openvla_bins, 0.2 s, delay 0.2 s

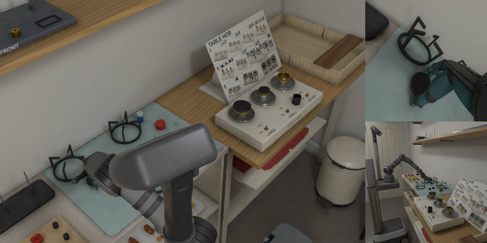R -329 212 1490, 2 74 67, -36 -63 69, 64, tips 12 -2 104, 18 74 105, 4 76 105. Base. Camera 1159, -3 -75 -66

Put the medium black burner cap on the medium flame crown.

128 128 128 128 128 128 132 128 128 128 128 129 128 128 126 128 128 128 128
